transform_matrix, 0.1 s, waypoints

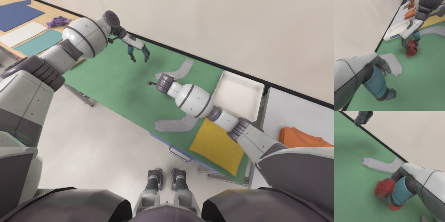R 624 -22 854, 7 -3 -100, 93 -37 8, 17, tips 22 40 153, 30 77 154, 6 78 154. L 801 191 964, 0 0 -100, -8 100 0, 56, tips 21 -20 153, 30 -96 155, 6 -97 154. Base. Head 0 63. Camera 111 0 1514, 45 0 -89, 0 -100 0
right matrix: 0.368 0.927 0.071 0.624 0.930 -0.367 -0.026 -0.022 0.002 0.075 -0.997 0.854; gripper: 0.017; thumb: 0.022 0.040 0.153; index: 0.030 0.077 0.154; middle: 0.006 0.078 0.154
left matrix: -0.997 -0.078 -0.003 0.801 -0.078 0.997 -0.003 0.191 0.003 -0.002 -1.000 0.964; gripper: 0.056; thumb: 0.021 -0.020 0.153; index: 0.030 -0.096 0.155; middle: 0.006 -0.097 0.154
base: 0.000 0.000 0.000
head: 0.001 1.099

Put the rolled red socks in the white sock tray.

right matrix: 0.368 0.930 0.015 0.627 0.930 -0.368 0.000 -0.025 0.006 0.014 -1.000 0.875; gripper: 0.015; thumb: 0.021 0.042 0.152; index: 0.030 0.075 0.154; middle: 0.006 0.076 0.154
left matrix: -0.997 -0.076 -0.008 0.801 -0.076 0.997 0.005 0.191 0.007 0.005 -1.000 0.963; gripper: 0.057; thumb: 0.021 -0.019 0.153
